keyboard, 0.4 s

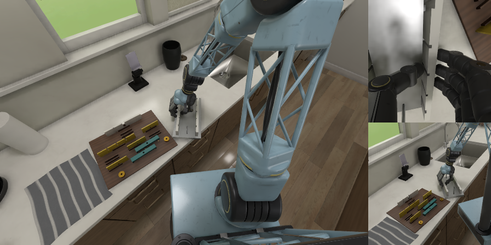R -29 703 548, -26 97 3, -97 -26 5, 16, tips 0 -22 175, 30 18 177, 0 18 178, -30 17 178. Camera 1676, 0 83 56, 100 0 0

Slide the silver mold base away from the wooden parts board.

> z12 thumb 0 -1 1 index 0 2 1 middle 0 1 0 ring 0 2 0
